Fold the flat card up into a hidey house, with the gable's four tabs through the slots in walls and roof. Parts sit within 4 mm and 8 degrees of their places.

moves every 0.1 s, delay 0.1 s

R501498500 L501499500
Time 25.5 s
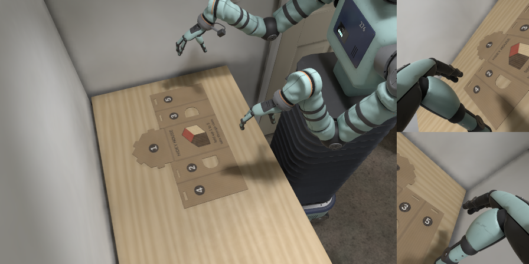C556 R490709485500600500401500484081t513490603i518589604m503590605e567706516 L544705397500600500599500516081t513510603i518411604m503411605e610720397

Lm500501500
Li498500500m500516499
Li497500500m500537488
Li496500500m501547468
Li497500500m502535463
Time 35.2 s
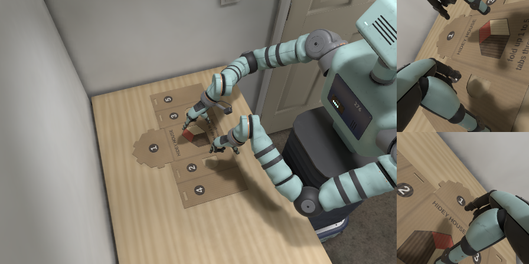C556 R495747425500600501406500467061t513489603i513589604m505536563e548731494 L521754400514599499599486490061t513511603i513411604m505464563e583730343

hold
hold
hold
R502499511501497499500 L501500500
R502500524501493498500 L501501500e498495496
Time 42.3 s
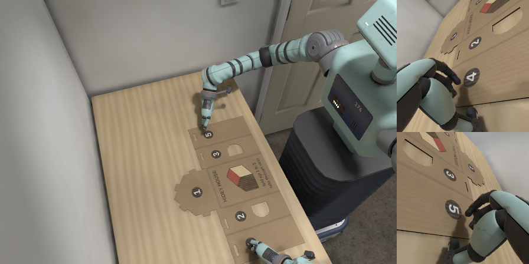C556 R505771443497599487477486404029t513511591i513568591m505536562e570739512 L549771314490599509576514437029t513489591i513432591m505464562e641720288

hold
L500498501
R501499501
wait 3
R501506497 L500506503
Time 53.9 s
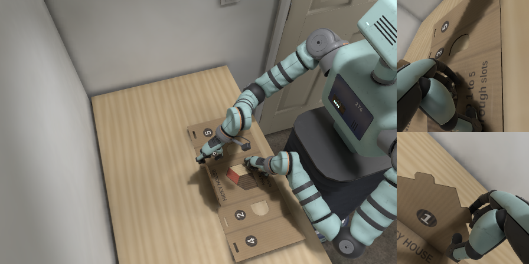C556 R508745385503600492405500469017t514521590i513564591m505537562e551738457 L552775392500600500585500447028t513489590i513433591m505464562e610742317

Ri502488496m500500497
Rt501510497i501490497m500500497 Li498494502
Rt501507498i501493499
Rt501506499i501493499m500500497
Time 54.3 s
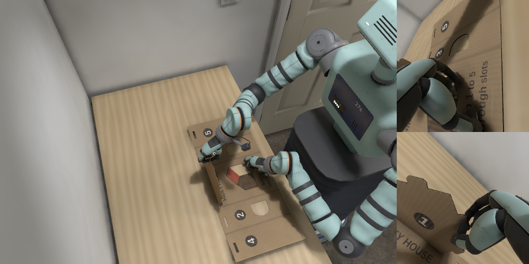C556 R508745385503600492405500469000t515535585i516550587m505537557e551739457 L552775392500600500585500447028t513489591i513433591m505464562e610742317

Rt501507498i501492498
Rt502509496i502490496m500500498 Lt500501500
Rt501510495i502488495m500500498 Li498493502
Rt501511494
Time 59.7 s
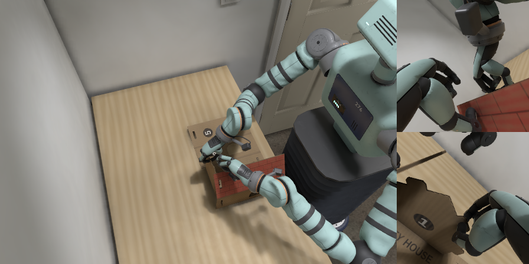C556 R508745385503600492405500468000t515536588i516549589m505538553e551738457 L518728369445577533565564460029t512489590i513432591m505464562e613733305

Rt502510495i502490495 L500499500
R501502502t501503499i501496499 L501495497
R501501502t500499500i500501500 L503490494
R501501501t500498500 L504485491t501500500
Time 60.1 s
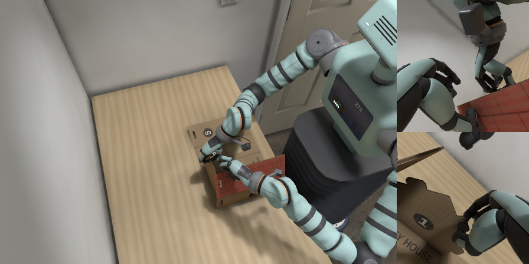C556 R508745385503600492405500468000t516536588i516549589m505538553e551738457 L518727367445577533565564460029t513489590i513432591m505464562e614732304

R501499502t499497500i499502500 L504481490
R500489506t500497501i500503500 L501480495500498498500t501500500
R498481511500499501500t499492501i499506501m500500501 L497482502499495495500
R495484520499495502500t498485502i498512502m500499505 L494490505498493492500t499500500
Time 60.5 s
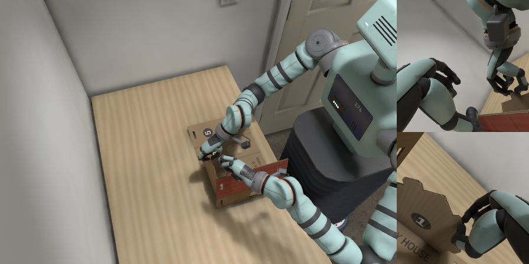C556 R508743386503600492405500468000t515533588i516551589m505538553e551738457 L519719364446578532568563461029t514489591i513432591m505464562e613727300

R493493530499490503500t498482503i497516502m500498506 L492498505497491490500t499500500
R492503536498486504500i498511501m500499506 L491502505497489489500
R492511537498484504500t498491501m500500505 L491502505497489489500
R492514536498484505500t499495499 L491502504496489489500
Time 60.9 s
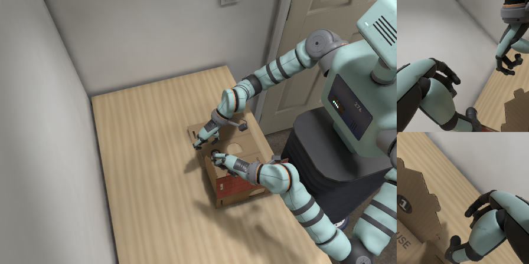C556 R504742399499599490412494453024t513515591i513567591m505536559e550739469 L515719365455587522581550470029t513489591i513432591m505464562e605724304

R492514536497484505500t499497499 L491503503496489489500
R492515536497484505500t500499499 L492503503497489489500
R493515535498484505500m500500501 L492502503497489489500
R493515535498484505500t501500500 L491502503497489489500
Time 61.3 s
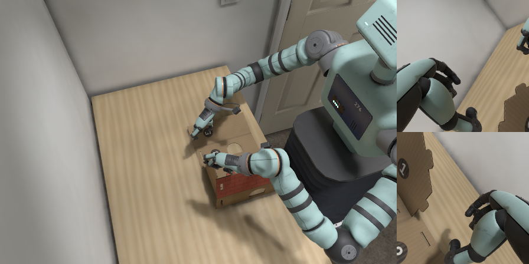C556 R500749415495599485427486433028t512511590i513567591m505536562e556741489 L511721366468594511593533483029t513489591i513432591m505464562e595720309

R492515536498484505500 L491503503497489489500
R492515536498484505500 L491503503497489489500
R492515535498484505500e512499517 L491504502497489489500
R493517533498484505500e510501511 L493509502497490490500
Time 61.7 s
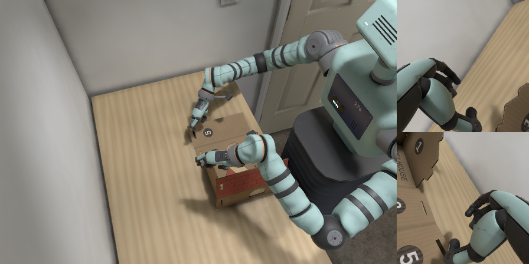C556 R496756430492598480447479418028t513511591i513567591m505536562e563740503 L507724367484599503599516498029t513489591i513432591m505464562e586714315

R494520529498485505500e507501507 L494515501498492492500
R497524519499490503500e505505499 L497521500499495495500
R500527507500495502500 L500525500
R501525500501498501500 L501524499
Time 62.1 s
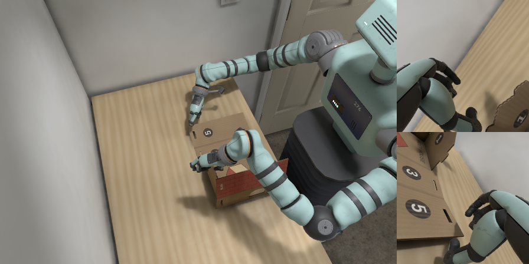C556 R493766441491596475464474411028t513511591i513567591m505536562e567741506 L505732368494600500600506508029t513489591i513432591m505464562e582713321

R502519498 L501518499500500500500
R502510498 L502509499
hold
Ri500501501
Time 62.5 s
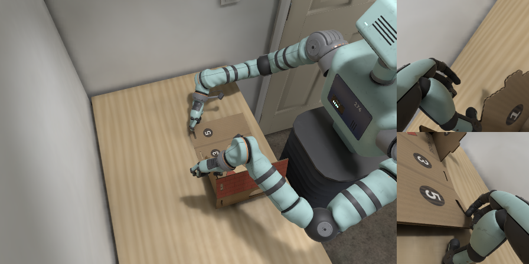C556 R493774441491597476465474410028t513511591i513567591m505536562e569744504 L505739368495600500600505508029t513489591i513432591m505464562e584717321

hold
R501499499 L501499500
hold
L501501499
R502498499 L502505499
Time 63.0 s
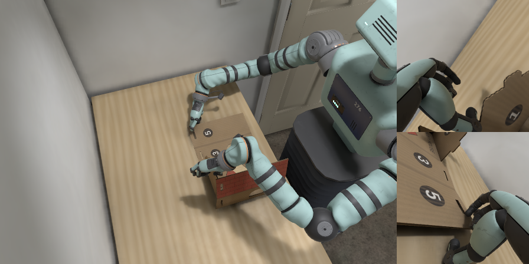C556 R493774440491597476465474410028t513511591i513568592m505536562e569744504 L505739368495600500600505508029t513489591i513432591m505464562e584717322

R503498494 L502507498
R505498486 L502508499
R507493483 L502507499
R506485485499500501500 Lt501500500
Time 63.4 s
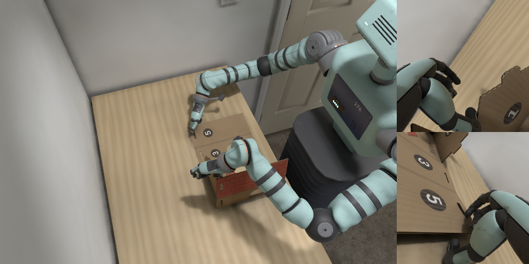C556 R494774438491597476465474410028t513511591i513568592m505536562e569744503 L505741367495600500599506508028t512489590i513432591m505464562e584718321

R504474486497500502500
R504461487495500502500 Lt502502501
R505454485493500502500e493495501
R506454482492499503500e493496498
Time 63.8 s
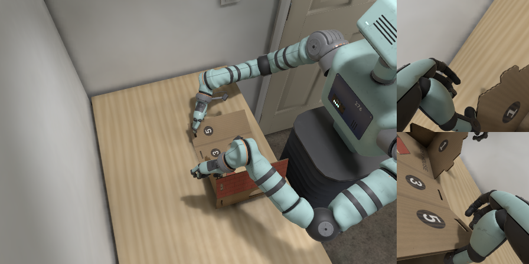C556 R497763432488595472465470411029t513511591i513568592m505536562e567743503 L505741368496600500600504508027t512488590i513432591m505464562e584718322

R508457478493499503500e492496496
R509458473493500503500e490497492 L501506500t502502501
R511462469492500503500e490501487
R512466465492500503500e491503483 Lt502503501
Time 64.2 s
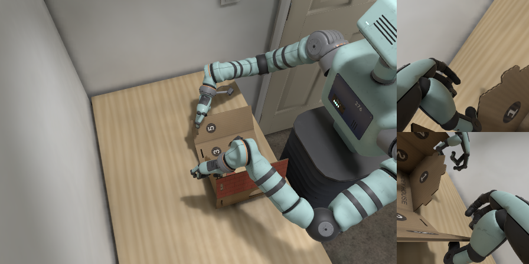C556 R500744422484591462467459415029t513511591i513568592m505536562e564741502 L505741367496600500600504508028t512488590i513432591m505464562e584718322

R513471462492500503500e492505478
R514476460492500503500e494507473
R514482461493500503500e496509472
R512488466494500502500e499509474
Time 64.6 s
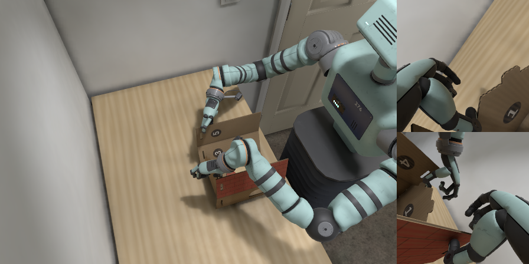C556 R505731405481585451469447421029t513511591i513568592m505536562e560744492 L505741367496600500600504508028t512489591i513432591m505464562e584718322

R510492472495500502500 Lt502502500
R508496478496500502500t500500499
R507498481496500501500
R507499482497500501500
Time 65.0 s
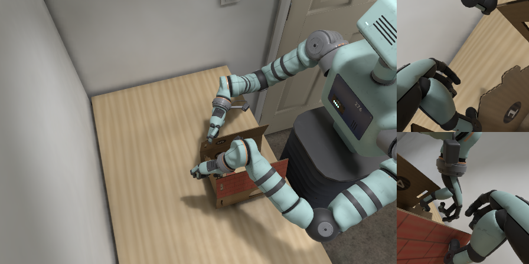C556 R510728393478580445471441425028t513511591i513568592m505536562e561747483 L505741367496600500600504508028t513489590i513432591m505464562e584718322

R507499482497500501500
R506500483497500501500
R504500488498500501500 Lt503502500
R502499495
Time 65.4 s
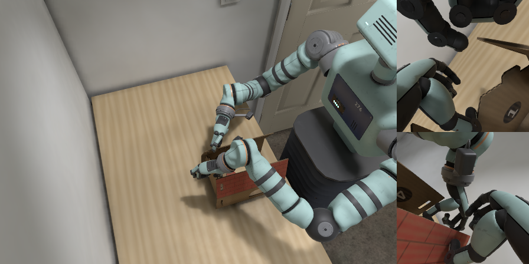C556 R513728385477577441472437428028t513511590i513568592m505536562e563749476 L505741367496600500600504508028t513489590i513432591m505464562e584718322

hold
hold
R500499501t501499500
R500499502 L501504500
R499499504 L501494501
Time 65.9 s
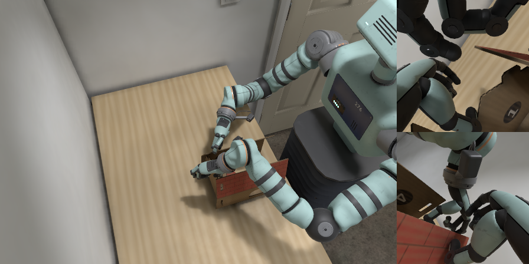C556 R513728384477577440472436428028t512511590i513568592m505536562e563750476 L505741367496600500600504508028t513489590i513432591m505464562e584718322

R499499505 L501481501t502502501
R499498506 L502463501500501502500t500501500
R500497508e501500503 L505454501501503503500t498499500
R500497509 L511467497502507506500
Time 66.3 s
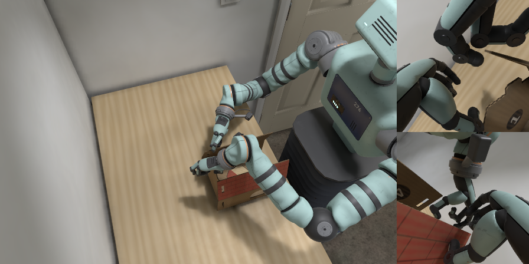C556 R512728386477577440472436428029t513511590i513568592m505536562e563749478 L505733368495600500600505508030t515491591i513432591m505464562e582715321

R499497509 L517484492502512509500
R498498509 L520495490503514511500
R499498509501500500500 L520500490503514511500
R501498510502499499500 L519501490503514511500
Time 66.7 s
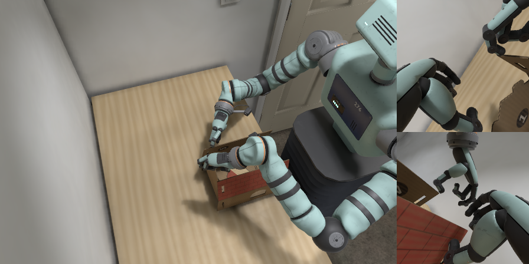C556 R511727390477577440472436428029t513511591i513568592m505536562e563749481 L510724365482598505598518492029t513489591i513432591m505464562e589716313

R503498510503499499500 L519502490503514510500
R505499510504499499500 L520502491503514510500
R506499509504498499500 L520502491504514511500
R505499508504498498500 L519503490504514511500t500502500
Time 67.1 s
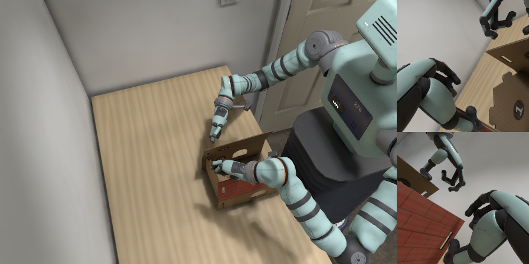C556 R512727394478580444472440425029t513511591i513568592m505536562e562747485 L518725362468594514590534473026t513487591i513432591m505464562e603723304

R504499507504499498500 L519505490503513511500t500504500
R504499507503499499500 L518505491503513510500t500505500
R504501507502499499500 L516507492503512509500t501506500
R502516507 L511521492503507506500t502507500
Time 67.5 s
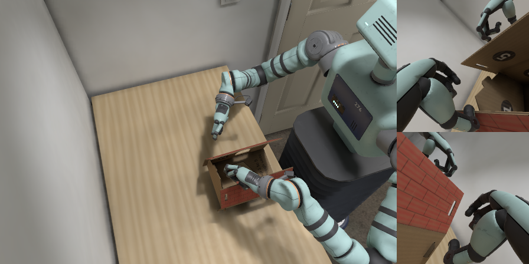C556 R514727398481583447472444422029t513511591i513568592m505536562e560745489 L526725358457587525576550457024t511485590i513432591m505464562e617726297

R500530505501500500500e519513500 L505535495t502508500
R502529496502500500500 L500534504500500498500t502508500
R505520487504500499500 L496524512498500496500t501502500
R507513481508500497500 L495516518495500493500t500498500
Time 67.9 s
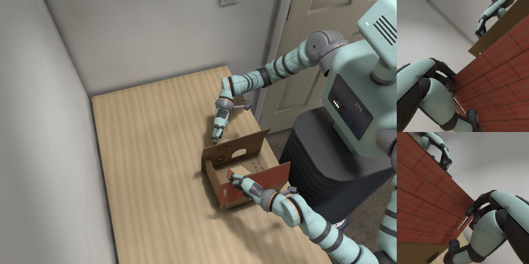C556 R514737399482584449472446420029t513511591i513568592m505536562e566749489 L529736356455584530570554454031t513492591i513432591m505464562e625731298

R508510479511500496500 L494512522493500491500
R507509482510500496500i500499500 L495510519494500492500t500497500
R505508487508500497500 L496512514496499493500i500504499
R503507492 L497512509498499496500t502496501i500509499m500500498
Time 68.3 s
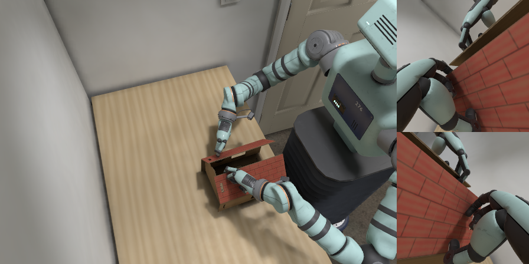C556 R517743391486591461470459414029t513511591i513568591m505536562e562747483 L527741364465591522576541449031t511489591i514428592m505464563e616731302

R502505495 L498512504t503496500i500511498m500500497
R501503497 L498511502t503497501
R500501498 Li499510499m500500497
Lt504498501i499509499
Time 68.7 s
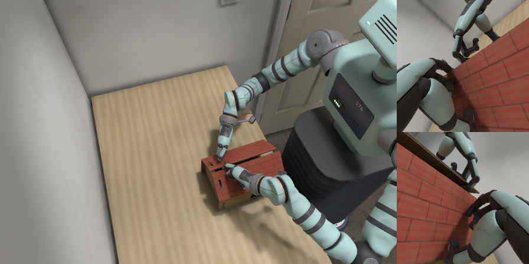C556 R518745389487592464469462413028t513511591i513567591m505536562e561747481 L526743367470594519577535447029t509487590i515427591m505464560e612730303

Lt504499501m500500497
R500499499t500498501i500503501 L499508498i499508500
R498493502501498500500t500493507i500510509 L501503493503498502500t504502507i498504506m501500500
R496485506501497500500t500489512i500518514 L504496487503496502500t504511513i497493513m500500503e513506496
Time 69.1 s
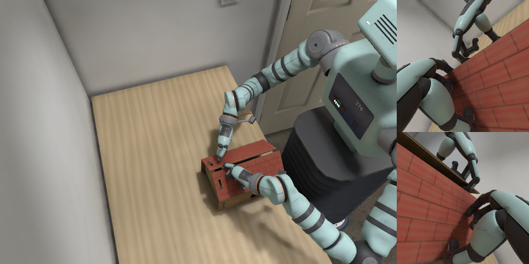C556 R518745389487593464470462413030t513510591i513568592m505536562e561747481 L526743367471594518578535447030t510488590i515427592m505464557e612730303

R495475513502498499500t499485512i501517510e485486508 L510485480502494501500t502520513i498486511m500500505e515499490
R495469521503500498500t500486506i501508503 L515477474501493499500t503522507i499489505m500500505
R496468528505504498500t501491501i501503500 L518471473500492497500m500500502
R498470532507507498500t500496499i500502500 L521470473498491494500t501506500i501499500m500500501
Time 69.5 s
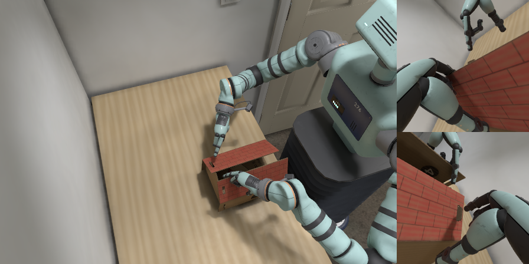C556 R515734396490594468470466411057t513492604i513588604m505536562e555741485 L531735357471594517582534454057t512508603i513411604m505464562e617727298

R499472532507507497500 L521470474497492493500
R498475530507507497500 L519472475496492493500
R498481523506506498500e491479514 L515479480497494494500i500501500
R498487515503504498500 L510485487498496496500
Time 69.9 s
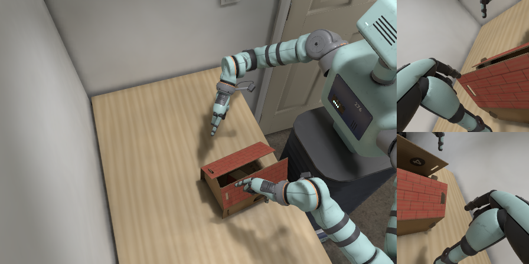C556 R514723410490597479459477412060t513490603i513589604m505536562e548729495 L539724346478597509590524464061t513511603i513411604m505464562e622713289

R499493507 L505492493
R500497502501500500500
R501499501
hold
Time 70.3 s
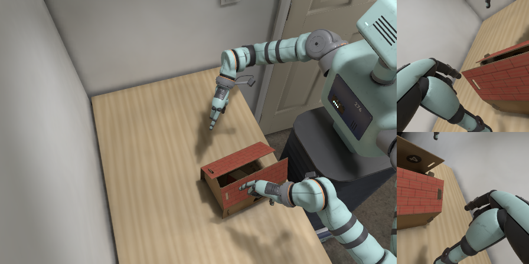C556 R513721413490598482457479412060t513490603i513589604m505536562e547725498 L541721343480598507592521466061t513511603i513411604m505464562e624708286

hold
hold
hold
R502498500
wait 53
R501499500t500503501i500498501 Lt499499501i499501501
R501502495499498500500t500508500i499489498 L500500501501500501500t499494501i499510498
R502506489498497500500t500512496i499484491 L499503502501500503500t500490500i500517490
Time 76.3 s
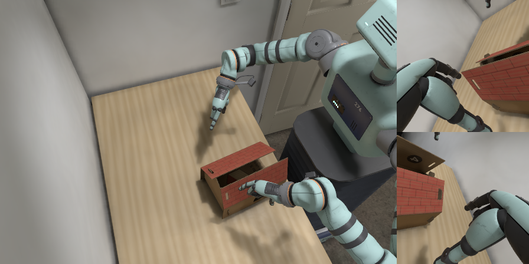C556 R514721413490598482457479412060t513490604i513589604m505536562e546725498 L541721343480598507592521466061t513511603i513411604m505464562e624708286

R502510483497495501500t500513490i500486488 L498506503502501505500t500488495i500515487
R502513478496493502500t500512487i501491489 L497509504503502507500t500490494i500509490
R503515475495493502500t500507491i500497495 L496511505503502508500
R503515475495493502500t500504495i500498498e507519478 L495512505504502509500t499501492i500502499
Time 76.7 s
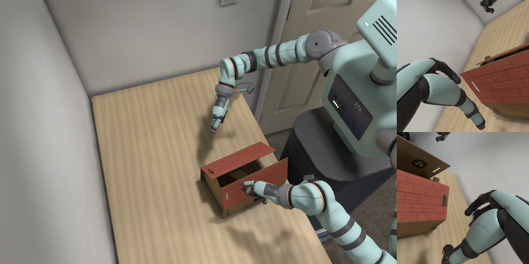C556 R514726405491597477464475410034t513506596i513570593m505536562e548730492 L540724344474596511589528465035t514494603i513431593m505464562e626714288

R503515475496493502500t500501499e507518477 L494513506504502510500
R503515475496493502500t500504500i501494499m500500498 L494513506504501509500t499500488
R502515475495493501500t499499500i500499500m500501500 L495513506504501509500t499498493
R502515476495493501500t499503499i500496499m500500499 L495513506503502509500t500496496
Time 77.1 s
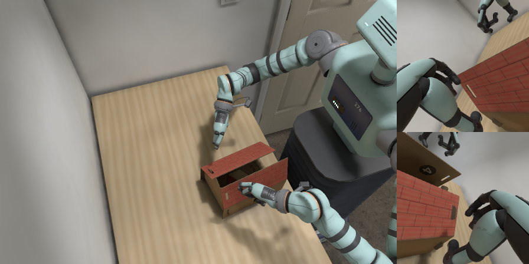C556 R515733393492595469475468409028t513511592i513567591m505536562e551738483 L536730347461591517584542465033t513493595i513432592m505464562e630725292

R504515479496495502500t500500499i499502500m500500501 L496513506503502507500t500499500i500501500e507521513
R505514483498497501500t500500499 L497513505502501504500t500498501i500504499m500500499e505517512
R505512488499498501500 L498511504t500500499i500500499m500499500
R504510492 L500508503500500501500t500499498i500499500
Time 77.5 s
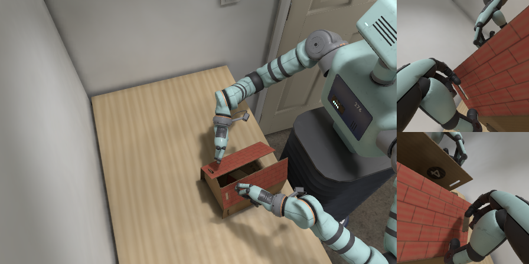C556 R517740383493593464483463409027t513512591i513566591m505536562e554742476 L534737349453585522578552465029t513490592i513434591m505464562e633734298

R502505497i500501500 L501503502m500500501
L501500502t500499499
hold
hold
